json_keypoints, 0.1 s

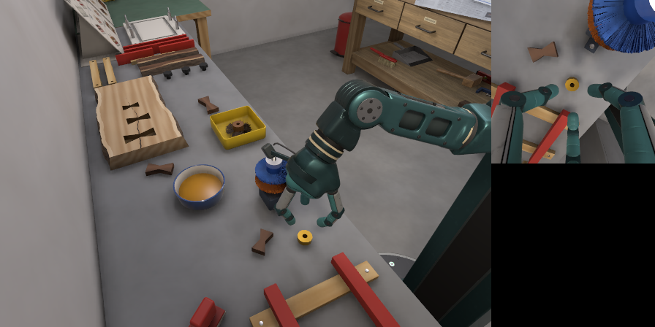R 414 -66 932, 1 -1 -100, -99 -16 -1, 50, tips 0 -33 153, 29 17 153, -29 17 153. Base. Camera 609 277 1430, -16 -71 -68, -96 26 -4
{"arm": {"points": [412.6, -65.3, 1052.2, 448.1, -60.3, 932.5, 379.2, -71.7, 932.0], "thumb": [0.0, -33.1, 152.8], "index": [28.8, 16.6, 152.7], "middle": [-28.8, 16.6, 152.6]}, "base": [0.0, 0.0, 0.000]}

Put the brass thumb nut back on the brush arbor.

{"arm": {"points": [412.4, -60.9, 1021.8, 447.3, -55.1, 901.9, 378.4, -66.7, 901.7], "thumb": [0.0, -32.8, 152.7], "index": [28.7, 17.0, 152.7], "middle": [-28.6, 16.5, 152.6]}}
